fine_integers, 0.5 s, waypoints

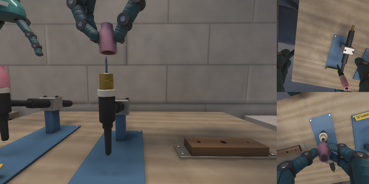R 369 5 237, 1 -1 -100, 37 93 -1, 18, tips 0 -18 145, 12 17 146, -12 18 146. L 582 314 257, 0 0 -100, 0 -100 0, 126, tips 0 75 145, 12 -74 147, -12 -74 147. Base. Camera 187 -14 161, 98 -15 -9, -15 -99 0
36881,450,23652,5868,30756,-194,1769,0,-1758,14499,1152,1674,14585,-1152,1768,14645,58177,31411,25699,31413,21,0,12610,0,7514,14544,1152,-7408,14653,-1151,-7408,14653,0,0,0

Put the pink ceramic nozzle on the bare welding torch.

36024,730,20108,6158,30747,-234,305,0,-789,14121,1151,921,14313,-1151,887,14340,58178,31412,25683,31413,23,3,12610,0,7515,14544,1152,-7408,14653,-1152,-7408,14653,-14,-10,0
